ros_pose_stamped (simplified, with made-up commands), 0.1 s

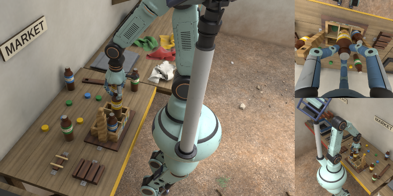R 299 23 254, 0 0 -100, 33 95 0, 25, tips 0 -20 146, 20 12 147, -16 10 146. Base. Camera -21 805 1041, 15 -71 -69, -96 -28 8
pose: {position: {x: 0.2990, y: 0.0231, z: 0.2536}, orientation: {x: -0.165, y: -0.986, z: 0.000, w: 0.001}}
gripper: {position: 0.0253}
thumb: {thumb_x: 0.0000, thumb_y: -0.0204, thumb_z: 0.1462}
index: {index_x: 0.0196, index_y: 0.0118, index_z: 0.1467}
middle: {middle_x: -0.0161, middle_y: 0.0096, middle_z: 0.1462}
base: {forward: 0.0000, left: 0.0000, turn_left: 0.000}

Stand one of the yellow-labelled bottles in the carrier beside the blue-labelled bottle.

pose: {position: {x: 0.2989, y: 0.0231, z: 0.2456}, orientation: {x: -0.165, y: -0.986, z: -0.002, w: 0.007}}
gripper: {position: 0.0107}
thumb: {thumb_x: 0.0000, thumb_y: -0.0079, thumb_z: 0.1403}
index: {index_x: 0.0023, index_y: 0.0002, index_z: 0.1377}
middle: {middle_x: -0.0008, middle_y: 0.0013, middle_z: 0.1376}
base: {forward: -0.0001, left: 0.0001, turn_left: 0.000}
